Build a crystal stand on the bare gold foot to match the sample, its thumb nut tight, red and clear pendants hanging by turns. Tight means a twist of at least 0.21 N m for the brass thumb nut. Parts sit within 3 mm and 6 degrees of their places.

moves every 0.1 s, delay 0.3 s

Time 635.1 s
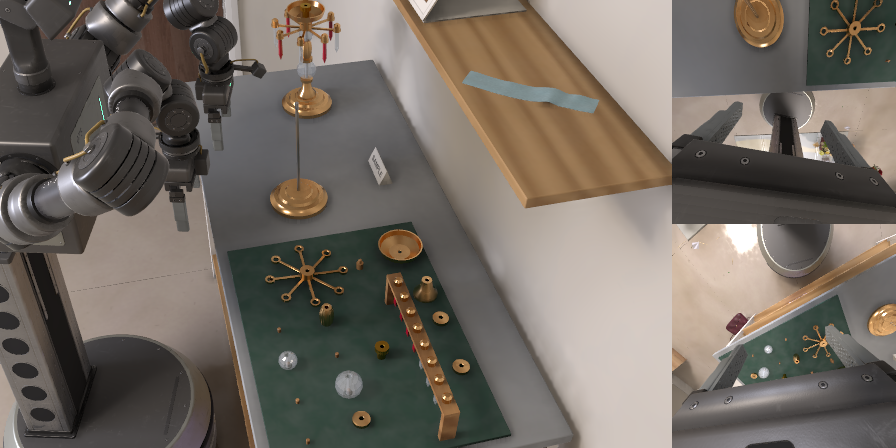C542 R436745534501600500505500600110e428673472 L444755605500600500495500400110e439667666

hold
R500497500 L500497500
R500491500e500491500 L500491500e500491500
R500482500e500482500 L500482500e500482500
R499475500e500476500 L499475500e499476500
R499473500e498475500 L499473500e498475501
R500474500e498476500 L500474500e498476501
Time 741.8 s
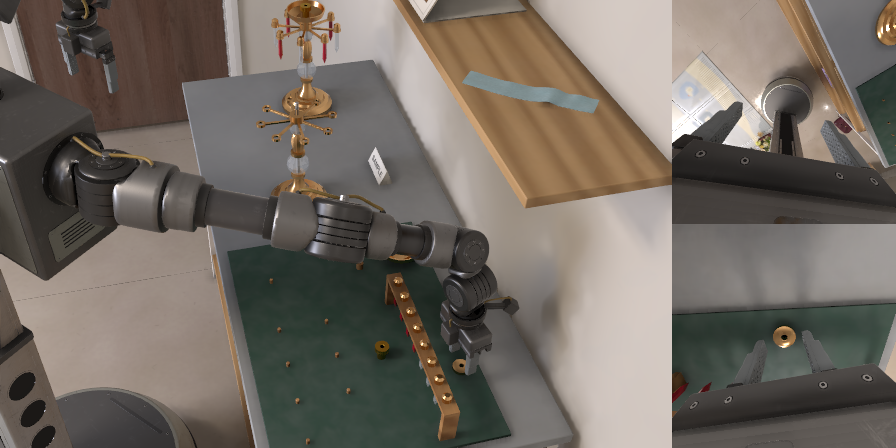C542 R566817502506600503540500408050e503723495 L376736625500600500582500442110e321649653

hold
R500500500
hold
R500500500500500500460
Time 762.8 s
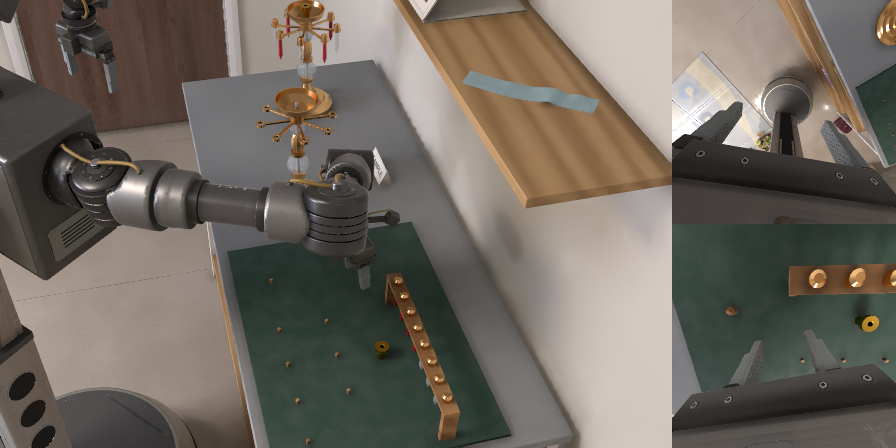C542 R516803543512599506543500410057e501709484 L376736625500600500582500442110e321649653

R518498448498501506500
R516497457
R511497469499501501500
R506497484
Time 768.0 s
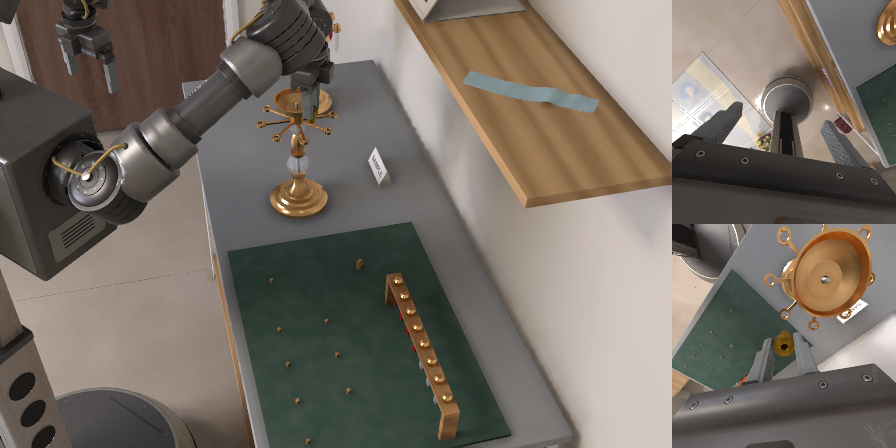C542 R490743610500600500527500596027e482664547 L376736625500600500582500442110e321649653

R488510529500493500500
R495508514
hold
hold
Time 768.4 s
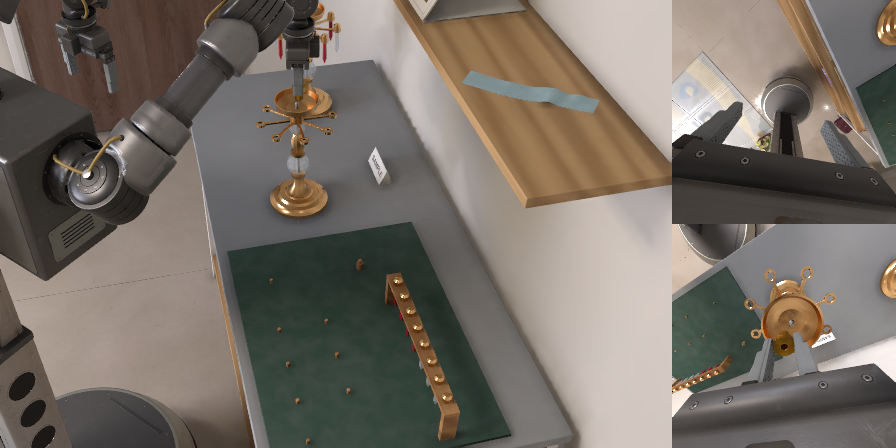C542 R483743630499600499498501600027e467666568 L376736625500600500582500442110e321649653

R500499499
hold
hold
hold
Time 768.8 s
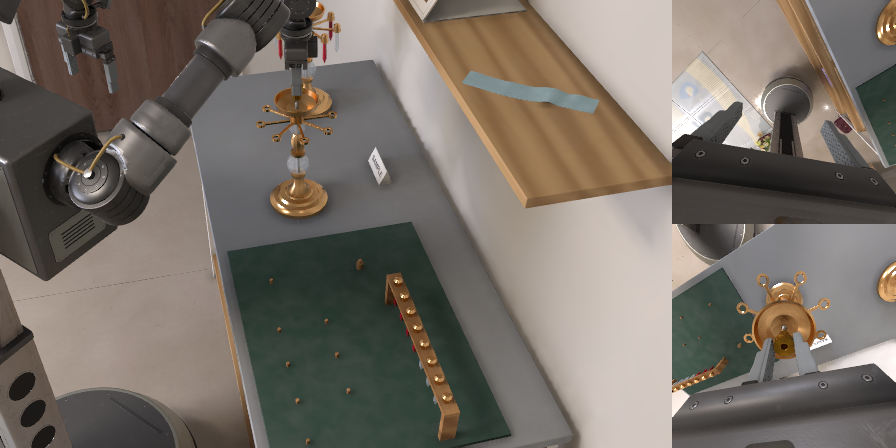C542 R483744630500600500498500600027e467666569 L376736625500600500582500442110e321649653

hold
hold
hold
R499502500
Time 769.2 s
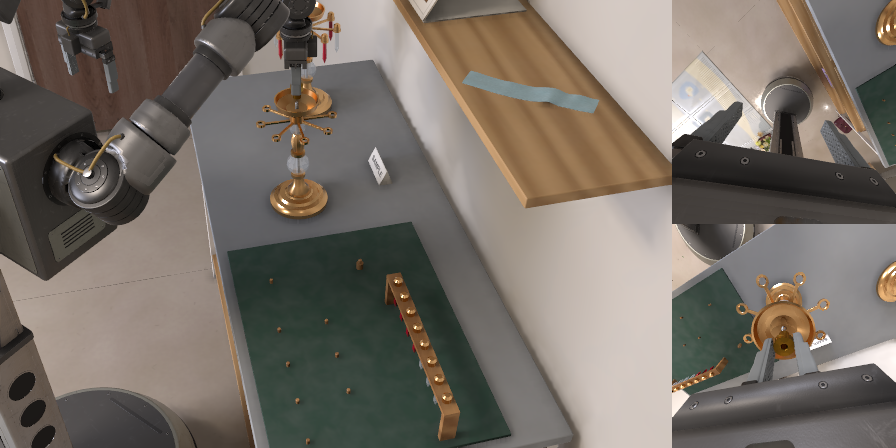C542 R483744631500600500498500600027e467666569 L376736625500600500582500442110e321649653

R499504500
R499506499
R499506499
R499507499
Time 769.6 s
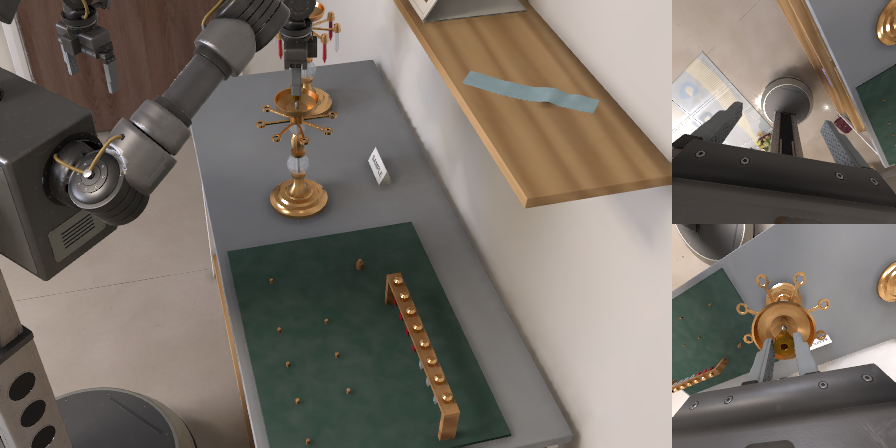C542 R483745631500600500498500600027e467667569 L376736625500600500582500442110e321649653

R500507500
R500505500
hold
hold
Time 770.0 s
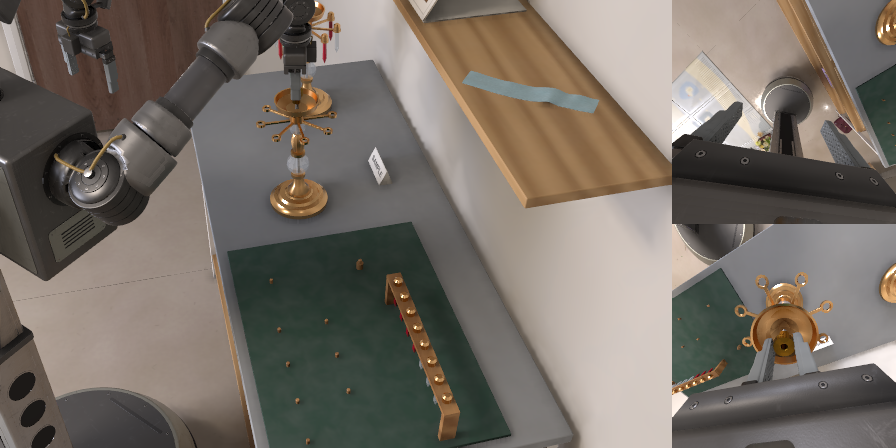C542 R482747631500600500498500600027e468668569 L376736625500600500582500442110e321649653

hold
R500502499
R500505500500503499500
R500504500500522499500
R500502500500543500500
R500500500500555500500e504506500
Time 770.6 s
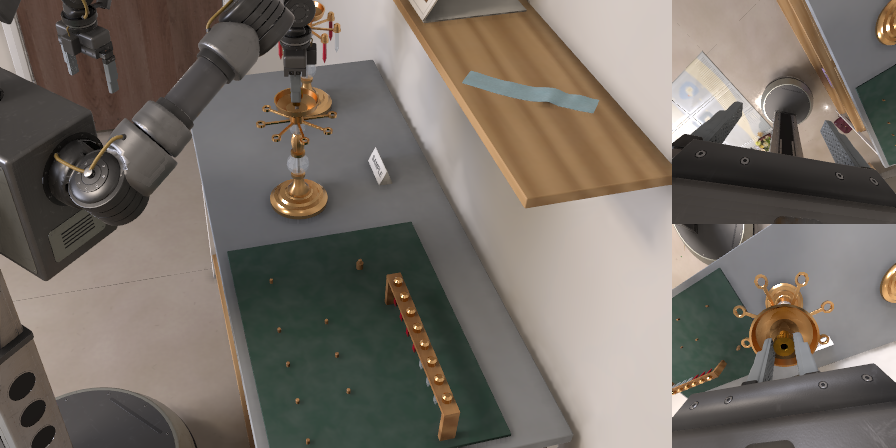C542 R482749631500600500498500600027e469669569 L376736625500600500582500442110e321649653

R500500500500559500500
R500500500500558500500e501501499
R500500500500558500500e499498499
R500500500500558500500e499497499
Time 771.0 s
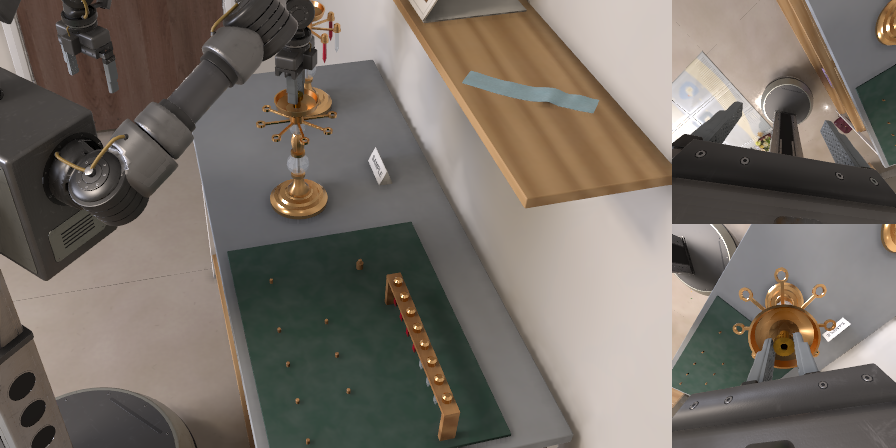C542 R483750631500600500546500589027e470671570 L376736625500600500582500442110e321649653

R499500499500558500500
R499500499500558500500e501501500
R499500499500559500500e499498500
R499500499500559500500e500499500
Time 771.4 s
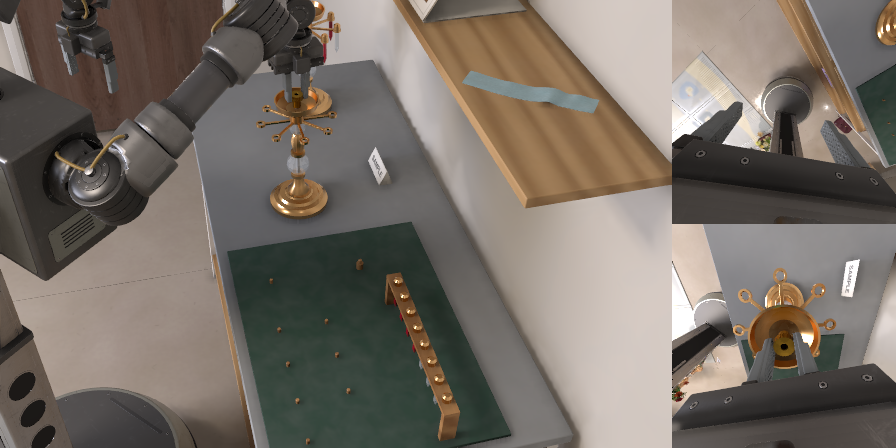C542 R483750631500600500596500529027e470671570 L376736625500600500582500442110e321649653

R499500499500558500500e501501501
R499500499499558500500e500502501
R499500499499558500500e499500501
R499500499499558500500e498499501
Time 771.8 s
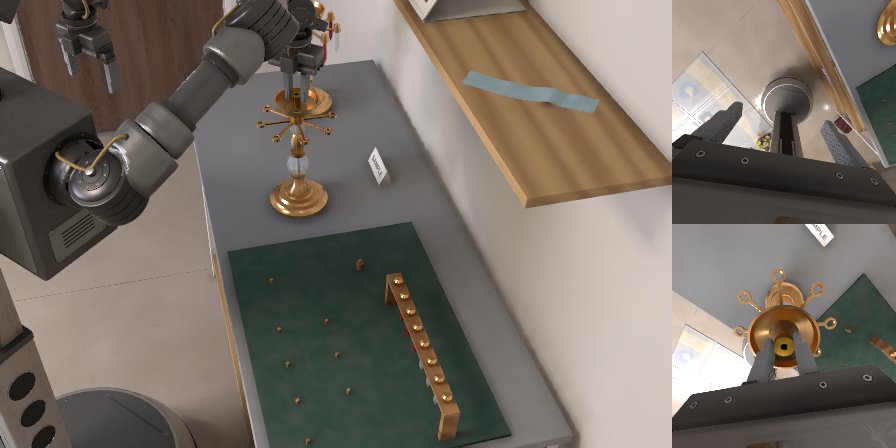C542 R483750631500600500586500450027e471671569 L376736625500600500582500442110e321649653

R498500500499558500500e498499501
R498500500499558500500e499501501
R498500500499558500500e499501501
R499500500499558500500e498500500
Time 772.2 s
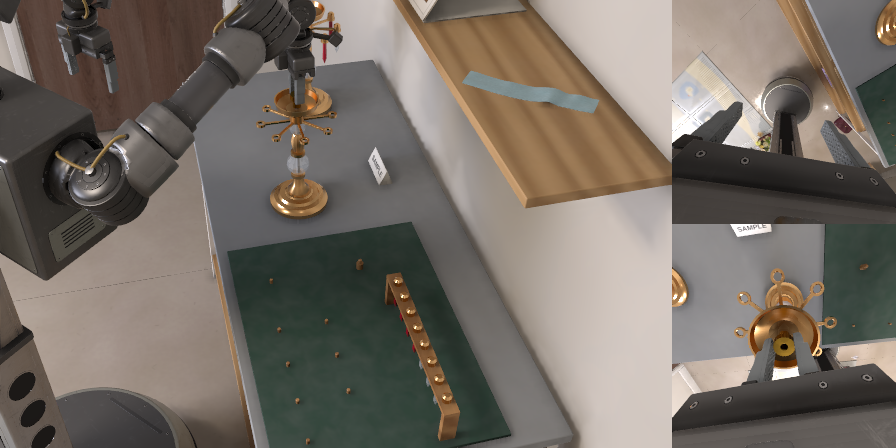C542 R483750631500600500524500403027e471672569 L376736625500600500582500442110e321649653

R498500500499558500500e498500501
R498500500499559500500e499501501
R499500500500558500500e500501501
R499500500500558501500e499500501
